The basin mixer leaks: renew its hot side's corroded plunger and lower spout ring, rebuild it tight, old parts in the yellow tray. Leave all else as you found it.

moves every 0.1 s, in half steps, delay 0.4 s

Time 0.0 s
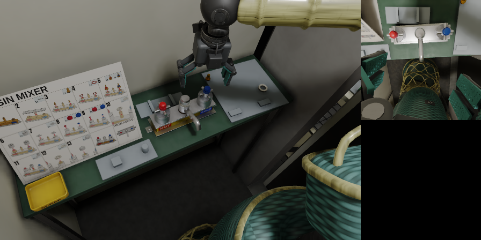C557 R529634368500600500599500514112e647564345

hold
B500500497
B500500490
B500500481
B500500471
B500500461
R502500500 B500500453
B500500446
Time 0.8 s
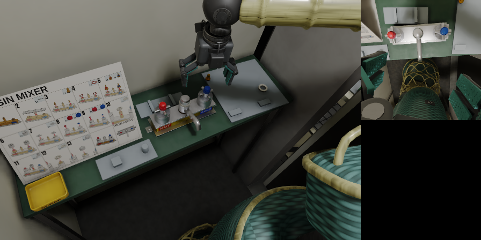C557 R532634369501600500599499512112e648564344

B500500439
B500500433
R502498500 B500500429
B500500424
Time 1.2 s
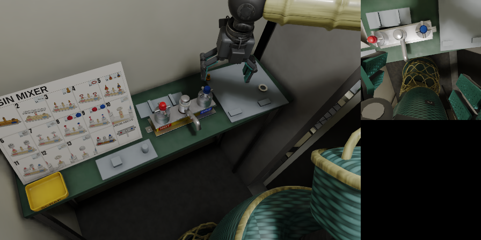C557 R547634375500600500600500499112e658564336

B500500423
B500500422
B500500421
R499500498 B500500422
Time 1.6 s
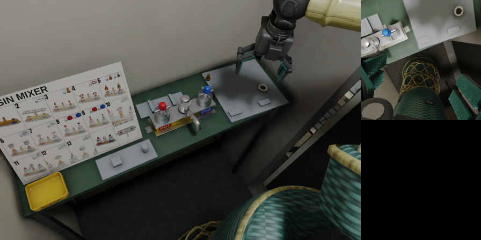C557 R574634379500600500598500478112e674564319

B500500424
B500500430
B500500433
B500500440
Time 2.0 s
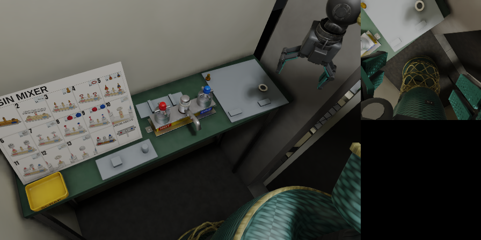C557 R605634377500600500589500455112e687564295

R498500501 B500500447
B500500454
B500500462
B500500472
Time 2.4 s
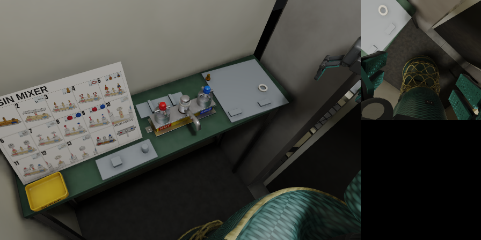C557 R632634369500600500578500437112e694564270

R499500501 B500500482
R497500503 B500500491
B495500498
B483500501
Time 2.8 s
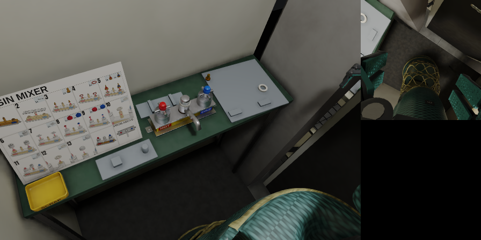C557 R646634361500600500569500427112e695564254

R494498497 B468500501
B456500501
B449500501
B444500501
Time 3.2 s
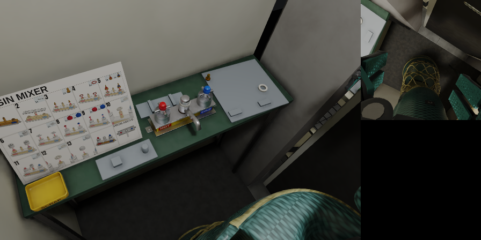C557 R648634359500600499567500426112e695564249

B444500501
B451500501
B461500500
B474500500
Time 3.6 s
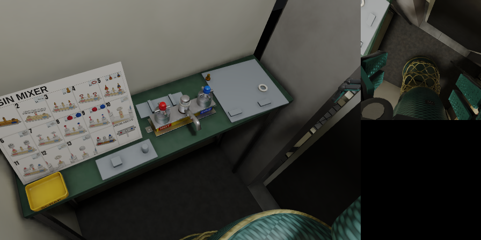C557 R632634346500600500567500426112e681564238

B488500501
B498500504
B500500512
B500500521
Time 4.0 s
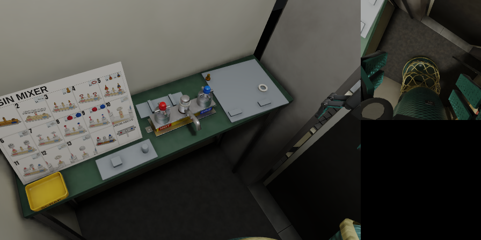C557 R617634332501600500567500426112e665564224

B501500530
B501500538
R500502503 B500500546
B500500552
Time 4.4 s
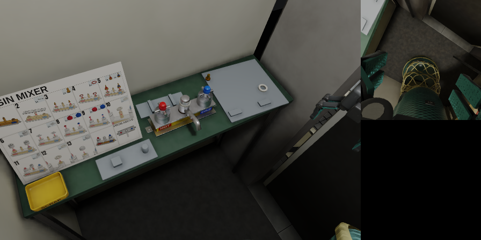C557 R614634333500600500569500428112e663564224

B500500558
B500500565
R499500503 B500500570
B500500573
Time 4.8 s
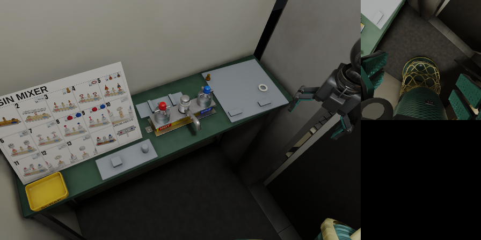C557 R596634341500600500579500438112e661564241

B500500577
B500500578
B500500580
B500500581
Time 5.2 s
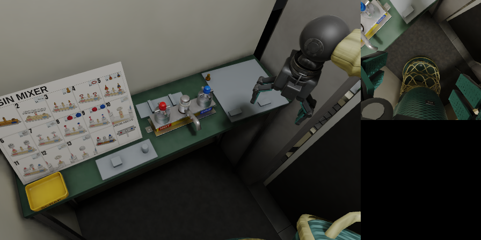C557 R574634348500600500589500454112e657564258

B500500580
B500500579
B500500576
B500500572
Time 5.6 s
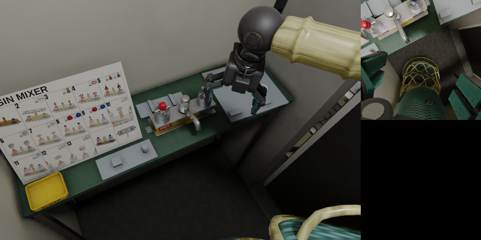C557 R543634350500600500597500477112e645564283

B500500567
B500500562
B500500557
B500500549
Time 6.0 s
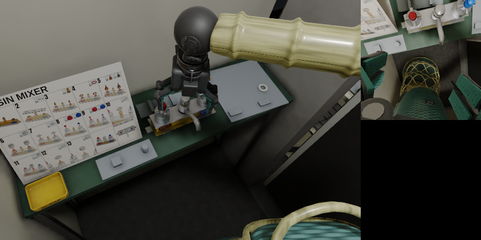C557 R509634344501600500600499503112e623564309

B500500542
R502500499 B500500535
B500500526
R502500501 B500500517
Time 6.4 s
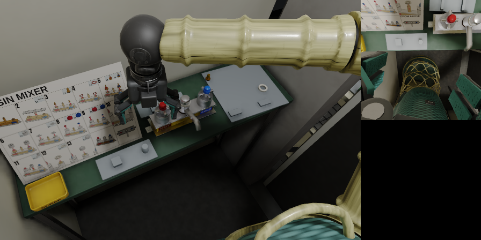C557 R489634335501600500598499521112e607564320

B500500509
hold
hold
R502500501
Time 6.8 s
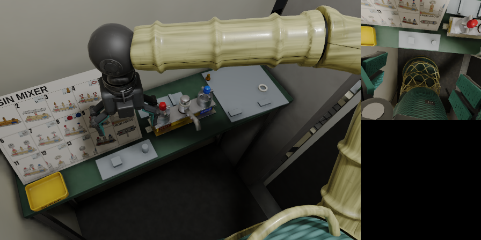C557 R480634330501600500596499529112e599564325

R513506511500506500500
R527514523500514500500
R549524540499524502500e545504505
R563532554499530502500e557508507
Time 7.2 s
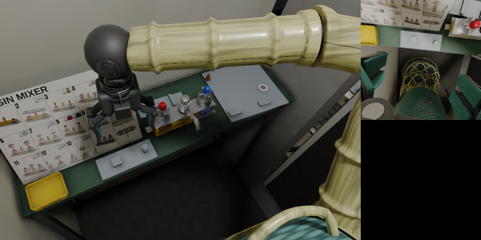C557 R479634329500600500596500530112e599564325

R571536561500532500500e559508503
R569536561501532498500e556508500
R568534558501534498500e554508499
R570534559500534500500e552508498
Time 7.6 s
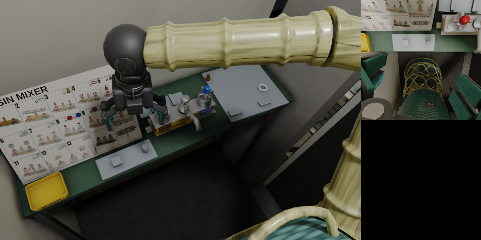C557 R487638336500600500599500516112e605564326

R571534561500534500500e551510496
R571536559501532498500e548510497
R569536561503532499500e544510497
R566532557503532499500e539510498
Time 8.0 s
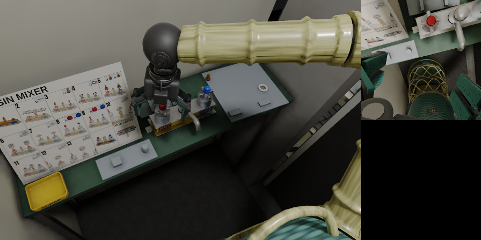C557 R503646350500600499600500490112e617567326

R554526544501526498500e530510499
R535516531501518498500
R516508515
hold
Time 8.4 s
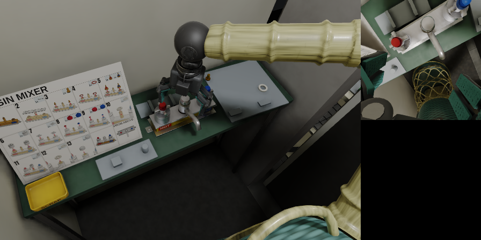C557 R520655365500600500593500463112e631570326

hold
R498500499500500500500
hold
hold
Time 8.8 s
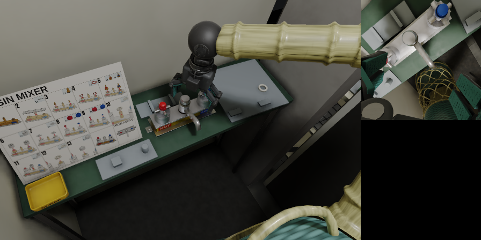C557 R525658369500600500589500455112e634571326

R486502503500500500460
R470508506500500500460
R449516510500500500460
R433522513500500500460e435502529
R424524514500500500460e428506532
R426524514502500501474e427504528
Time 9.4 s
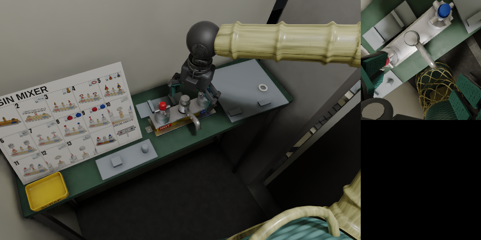C557 R522658370500600500589500455098e630570327

R444516511
R466510506
R484504502
hold
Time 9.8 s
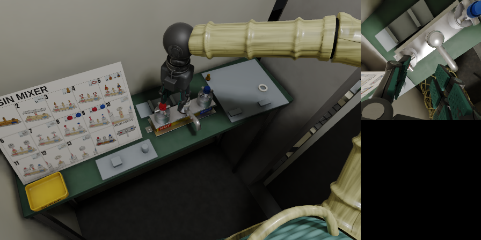C557 R507664373500600500589500455031e614571333

hold
hold
R499512502
R497522501
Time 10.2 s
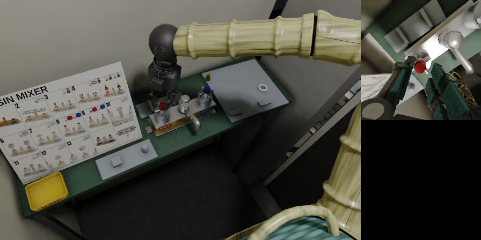C557 R502665374500600500589500455032e609571334

R497526501
R500524500
R501516498e503510510
Re505508508
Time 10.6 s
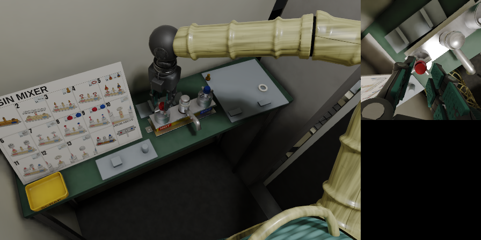C557 R502667374500600500589500455032e609571335

hold
R500498500500500500476
hold
hold
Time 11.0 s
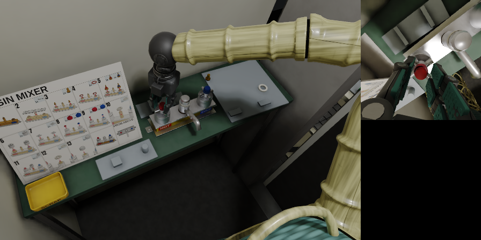C557 R502671374500600500589500455032e609573337

hold
hold
hold
R500494500
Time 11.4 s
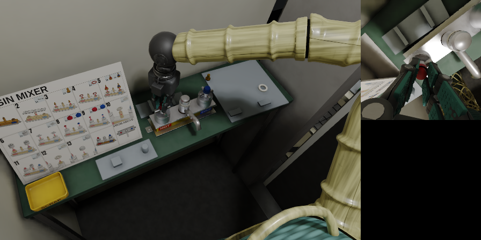C557 R502671374500600500589500455016e609573337

R500486500
R500486500
R498488499
R498490499
hold
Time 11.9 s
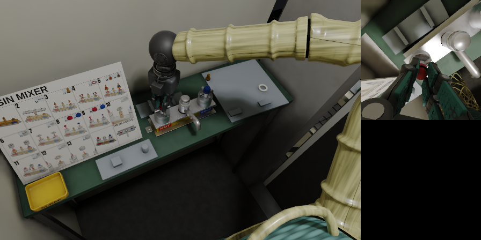C557 R502669374500600500589500455016e609572336

R500500500
hold
hold
hold
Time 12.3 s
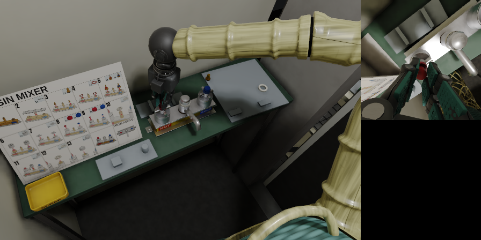C557 R502667374500600500589500455016e609572336

R501496498
R503490486500506500500
R505486470500514500500
R508490445500520500500
R511500431498524499500e509472459
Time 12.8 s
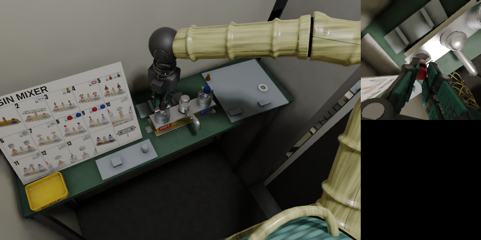C557 R502667374500600500589500455016e609572335

R512518436498524499500e504480467
R509536450497524501500e495484474
R504552461499524502500e483488483
R503564471500526500500e474490490
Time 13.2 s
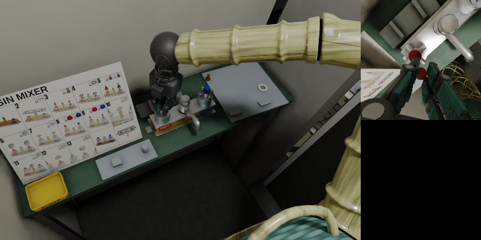C557 R504666364500600501582500443016e610566328

R503570480500526500500e465494495
R503572486500526500500e462496498
R501572492500526500500e457500501
R500570494500524500500e454502504
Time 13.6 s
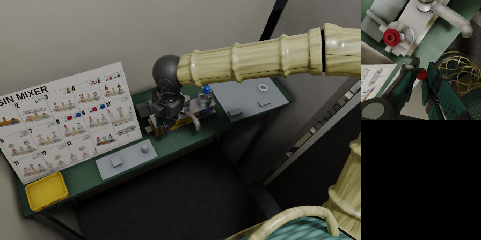C557 R505675355500600500572500430016e609564324

R500562496500520500500
R501552498500516500500
R500534500
R500518500
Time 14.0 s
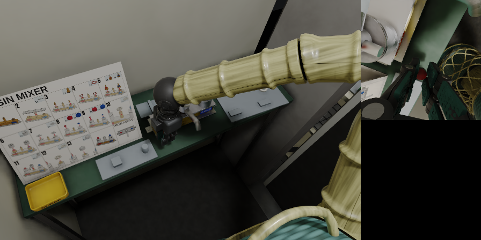C557 R506691352500600500556500417016e600563323

R501508498
hold
R500500500500502500500
hold
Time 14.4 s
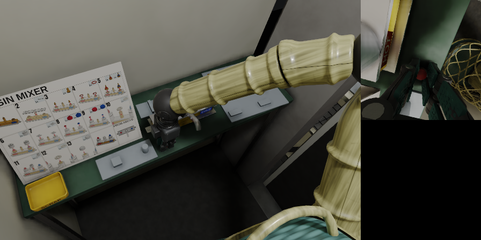C557 R506701352500600500548500412016e591564324

R498500499500500500514
hold
R500500500
hold
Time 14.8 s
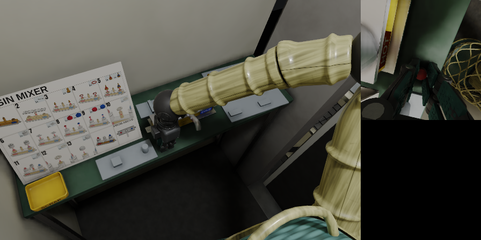C557 R506702352500600500547500412016e591564324

hold
hold
R500484500
R500464500500502500500e524494492
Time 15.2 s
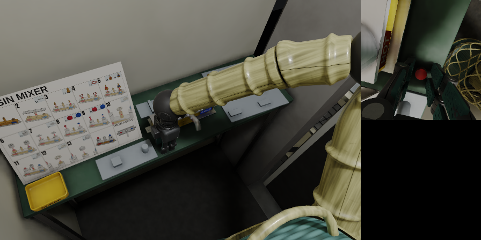C557 R506702352500600500548500412030e590564324

R500438500500512500500e532486478
R499420504500520500500e531478463
R496410511500524500500e529476458
R497408518500526500507e522478459
R495416530500526500500e514484469
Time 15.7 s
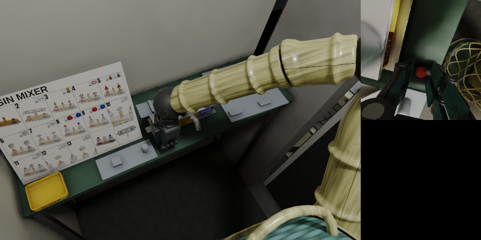C557 R506696352500600500546500411030e595562321

R492428542500524500500
R490446554498522499500
R488464564498522499500e479504509
R486484563500522500500e475508516
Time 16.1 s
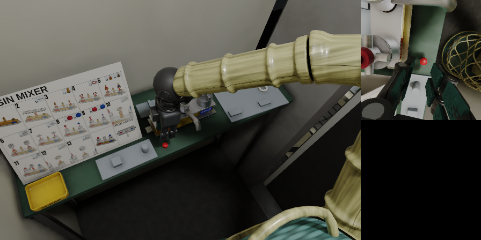C557 R505679354499600500531500405031e600558314

R490498554501520498500e475508516
R493510534503514499500
R496520516502510501500
hold
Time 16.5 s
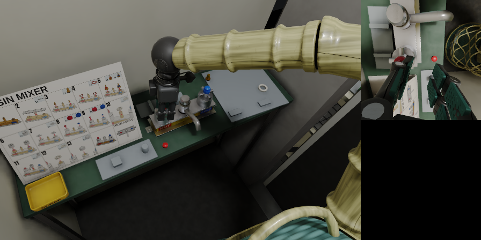C557 R503665368499600499511499401037e597558314

R500504500
hold
hold
R498510499
